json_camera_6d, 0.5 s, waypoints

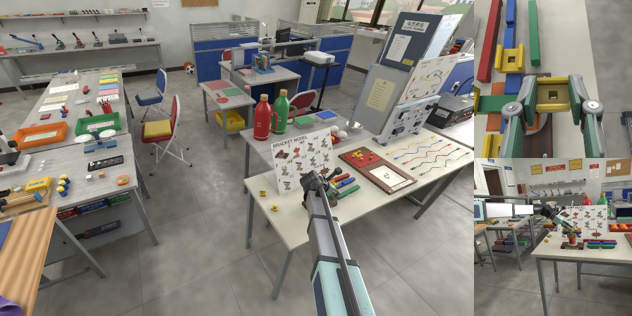R 469 157 1013, 72 27 64, 42 57 -71, 31. Base. Camera 926, 0 -78 -63
{"arm": {"position": [0.469, 0.157, 1.013], "rotation": [0.557, -0.776, -0.297, 0.417, 0.570, -0.708], "gripper": 0.031}, "base": [0.000, 0.000, 0.000]}

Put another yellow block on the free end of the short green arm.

{"arm": {"position": [0.469, 0.167, 1.022], "rotation": [0.557, -0.776, -0.297, 0.417, 0.570, -0.708], "gripper": 0.000}, "base": [0.000, 0.000, 0.000]}
